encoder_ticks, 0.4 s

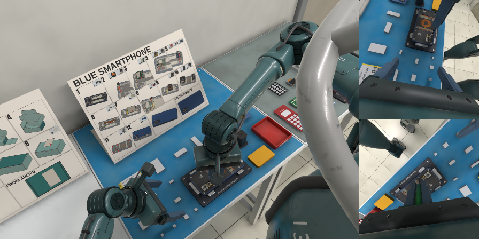R joints 83 40 -104 124 -105 78 130, 337 -121 883, 1 0 -100, 68 73 0, 12. L joints 50 33 -69 98 89 -65 -53, 401 8 866, -16 -62 -76, -97 25 0, 100. Torso joints 419. Base. Camera 151 191 1525, 46 -48 -75, -77 -64 -7
2995,2498,863,3457,850,2932,3522,12,2621,2427,1264,3164,3057,1310,1447,100,419,0,0,2048

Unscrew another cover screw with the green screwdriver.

3037,2484,813,3452,865,2892,2928,0,2622,2426,1264,3163,3057,1310,1447,100,419,0,0,2048
